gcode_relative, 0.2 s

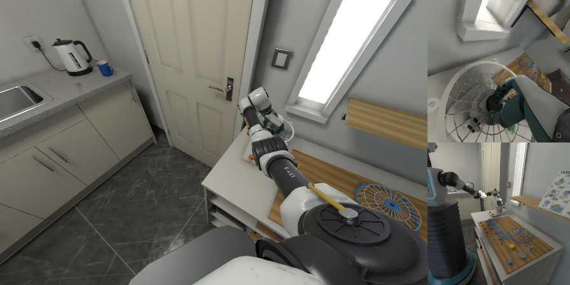R 475 -581 136, 0 0 -100, -62 -78 0, 35, tips 17 21 124, 24 70 125, 7 72 125, -10 43 56, -22 42 51. Base. Head -26 47. Camera 74 -41 705, 60 -30 -75, -44 -90 1

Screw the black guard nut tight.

G91 G1 X-0.3 Y0.4 Z0.8 A0.0 B0.0 C0.0 S39.6
M100 (thumb) 0.8 -7.7 1.0
M100 (index) 0.7 5.3 0.5
M100 (middle) 0.1 4.9 0.4
